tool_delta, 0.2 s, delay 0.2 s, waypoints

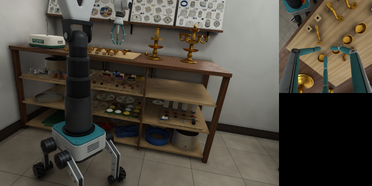R -177 109 1535, -1 100 -2, -10 2 99, 40, tips 0 -27 199, 23 14 199, -23 13 200. Base. Camera 1016, 3 33 94, 100 -10 0

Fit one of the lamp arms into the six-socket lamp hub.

R603499489513509420486t500504499i495497499m506496499 B500500500
